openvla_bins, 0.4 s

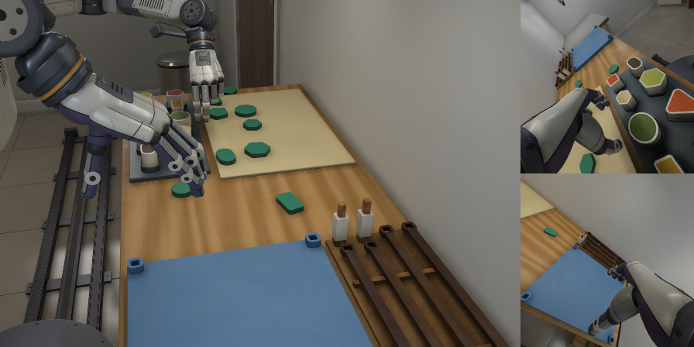R -134 11 588, 0 86 51, 98 -11 18, 96, tips 15 -12 123, 21 106 124, 4 106 125, -13 107 122, -28 104 102. L -143 -153 1234, -1 86 51, -19 -50 85, 70, tips 15 -4 124, 24 -89 125, 6 -89 125, -10 -40 66, -21 -39 59. Base. Camera 582, -1 -86 -51

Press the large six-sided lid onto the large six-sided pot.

128 128 128 128 128 128 255 128 128 128 128 128 128 128 128 128 128 128 128 128 128 128 190 154 105 129 132 128 186 128 128 128 128 128 128 128 128 128 128 128 128 128 128 128 128 128 128
